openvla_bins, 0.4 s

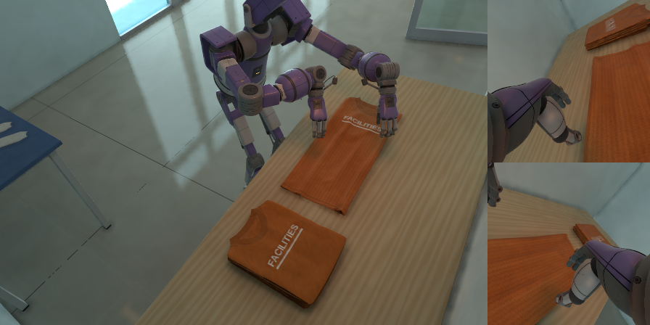R 314 -138 1412, 10 67 74, 0 74 -67, 60, tips 15 9 124, 21 85 125, 4 85 125, -13 85 122. L 554 -139 1378, 11 66 74, 0 -75 67, 60, tips 15 -9 124, 21 -84 125, 4 -84 125, -13 -85 121. Base. Camera 1134, -10 -66 -74

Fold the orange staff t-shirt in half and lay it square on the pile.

141 119 153 131 143 145 161 128 128 128 128 128 128 128 128 128 128 128 128 120 142 135 130 145 147 160 128 128 128 128 128 128 128 128 128 128 128 128 128 128 128
